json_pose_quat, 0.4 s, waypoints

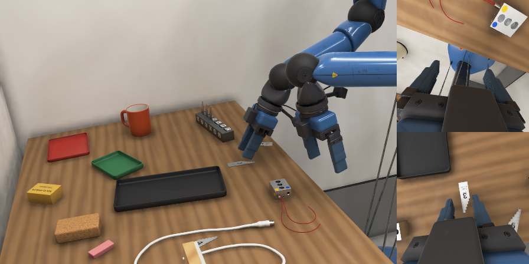R 520 -43 41, 50 4 -86, 7 -100 0, 40. L 365 167 96, -22 4 -98, 29 -95 -10, 94. Base. Camera 680 1139 628, -3 -92 -40, -99 8 -11
{"right": {"position": [0.520, -0.043, 0.041], "rotation": [0.010, -0.964, -0.036, -0.262], "gripper": 0.040}, "left": {"position": [0.365, 0.167, 0.096], "rotation": [0.035, -0.982, -0.151, 0.104], "gripper": 0.094}, "base": [0.000, 0.000, 0.000]}

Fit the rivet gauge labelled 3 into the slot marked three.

{"right": {"position": [0.520, -0.042, 0.025], "rotation": [0.010, -0.966, -0.036, -0.257], "gripper": 0.033}}
